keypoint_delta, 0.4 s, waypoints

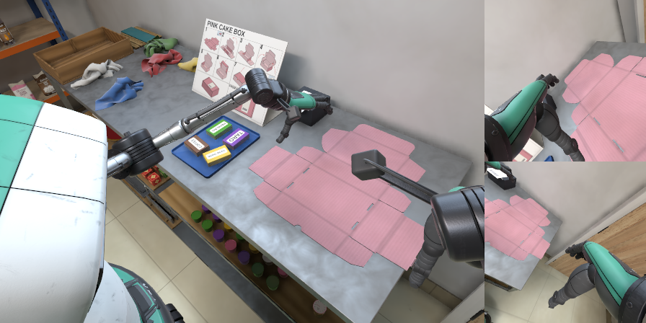R 220 389 203, 0 100 0, 71 0 71, 96, tips 15 -12 123, 21 106 124, 4 106 125, -13 107 122, -28 104 102. L 118 543 652, 10 99 9, -86 13 -49, 96, tips 15 36 106, 21 -130 107, 4 -130 108, -13 -131 104, -31 -124 85. Base. Camera 1510, -7 71 70, 99 10 0

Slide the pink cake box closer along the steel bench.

R500500500 L480516534514504500514493497t500500501i500500500m500501500l500499498 B500500500
